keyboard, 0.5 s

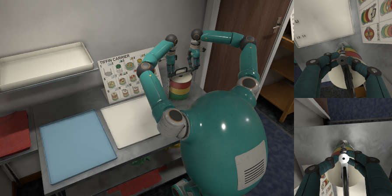R 298 838 1302, 0 100 0, 42 0 -91, 17, tips 0 -18 145, 12 16 146, -12 17 146. L 138 838 1226, 1 100 0, -15 0 99, 17, tips 0 17 145, 12 -16 146, -12 -17 146. Base. Camera 1844, -1 65 76, 100 1 0

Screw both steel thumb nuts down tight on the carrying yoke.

R> d1 e33 x1 thumb 0 -8 3 index 0 5 1 middle 0 7 2 L> d1 i1 e33 x1 thumb 0 9 3 index 0 -5 1 middle 0 -8 2
